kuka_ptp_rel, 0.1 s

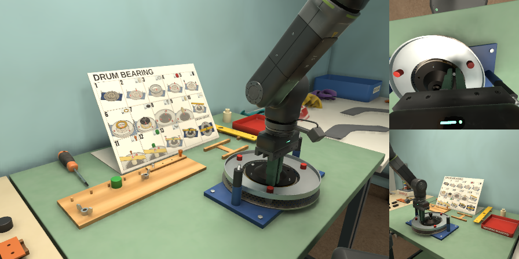R joints 39 30 114 0 37 -7, 287 -269 902, 0 0 -100, 53 85 0, 7. Torso joints 464. Base. Camera 320 348 1239, 24 -91 -34, -96 -27 2

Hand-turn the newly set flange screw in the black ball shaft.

PTP_REL {A1 0.00, A2 -0.06, A3 0.01, A4 0.12, A5 0.02, A6 1.65}
GRIP(0.0)
